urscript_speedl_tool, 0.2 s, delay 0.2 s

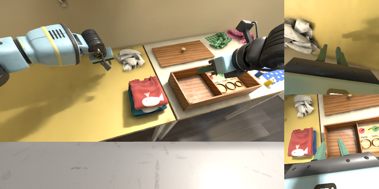R 247 298 303, -20 82 54, 94 0 34, 38. L -211 439 494, -7 90 44, -96 6 -28, 29. Base. Head 0 58. Camera 515, 0 85 53, 100 0 0

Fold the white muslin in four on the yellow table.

speedl(in_tool([0.000, 0.000, 0.000, 0.00, 0.00, 0.00]), a=5) # right
rq_move(166) # right
speedl(in_tool([0.000, 0.000, 0.000, 0.00, 0.00, 0.00]), a=5) # left
rq_move(188) # left
set_base([0.066, 0.148, -0.17])
set_head([0.00, 0.00])
